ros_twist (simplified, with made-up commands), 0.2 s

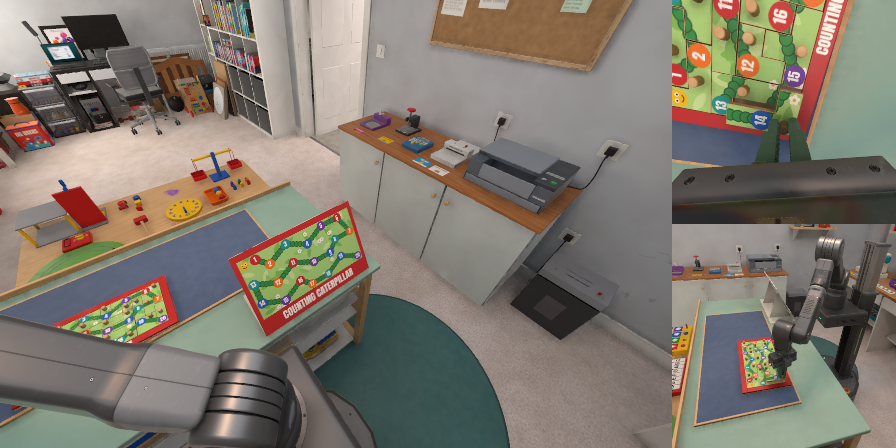R 524 455 820, 0 0 -100, -96 -27 0, 10. Base. Head -38 44. Camera -109 -40 1544, 58 -45 -68, -61 -79 0

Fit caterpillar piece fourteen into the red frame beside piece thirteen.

twist: {linear: {x: -0.002, y: -0.001, z: -0.029}, angular: {x: 0.00, y: 0.00, z: 0.00}}
gripper: {position: 0.000}
cmd_vel: {linear: {x: 0.000, y: 0.000}, angular: {z: 0.00}}
head: {pan: 0.00, tilt: 0.00}
